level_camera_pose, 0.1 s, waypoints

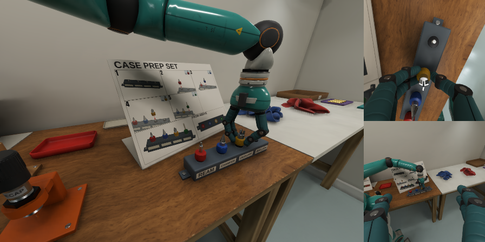R 298 -194 -126, -19 35 92, 98 4 19, 126, tips 0 -75 146, 12 74 147, -12 74 147. L 169 178 301, 1 100 0, 64 0 -77, 16, tips 0 18 145, 12 -15 146, -12 -16 146. Head 41 22. Camera 236, 0 38 92, 100 0 0
R574451218481535592598504519126t500500500i500500500m500500500 L542544325501600500564500423016t500500500i500500500m500500500 E500500

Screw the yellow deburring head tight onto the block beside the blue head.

L542544325500600501479501402002t500483493i500509497m500513496 E497499
